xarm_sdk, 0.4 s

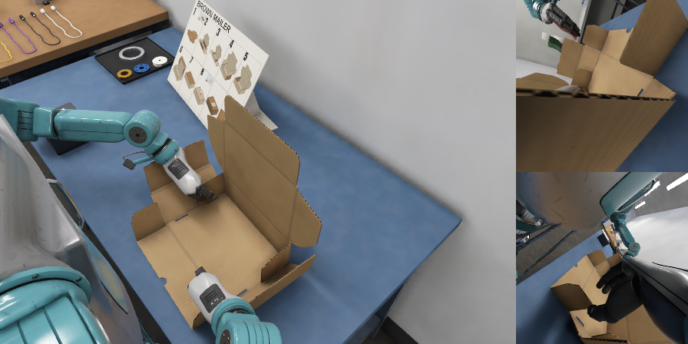R 268 -134 911, 28 24 -93, -1 97 25, 34, tips 15 22 124, 21 72 126, 4 71 125. L 423 136 842, 43 -3 -90, 7 100 0, 0, tips 14 -38 124, 20 -50 125, 2 -50 125. Base. Camera 120 -423 1597, 45 51 -73, 76 -65 0
right.set_servo_cartesian([268.0, -133.8, 911.3, 164.9, 16.0, 176.2])
right.set_gripper_position(305)
right.move_thumb(14.8, 22.2, 124.1)
right.move_index(21.3, 71.8, 125.6)
right.move_middle(4.3, 71.4, 125.5)
left.set_servo_cartesian([422.6, 135.8, 842.4, -179.9, 25.6, 176.3])
left.set_gripper_position(0)
left.move_thumb(13.9, -38.2, 124.0)
left.move_index(20.4, -49.8, 125.0)
left.move_middle(2.0, -50.2, 124.7)
base.move(0.0, 0.0, 0.0)

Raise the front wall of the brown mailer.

right.set_servo_cartesian([276.8, -125.9, 876.7, 164.9, 16.0, 176.2])
right.set_gripper_position(310)
right.move_thumb(15.0, 22.2, 124.1)
right.move_index(21.8, 72.0, 125.5)
left.set_servo_cartesian([422.7, 138.0, 833.8, -180.1, 24.9, 176.4])
left.move_thumb(22.2, -69.1, 109.0)
left.move_index(19.3, -31.6, 115.9)
left.move_middle(4.6, -40.0, 119.7)
base.move(-0.1, 0.2, 0.0)
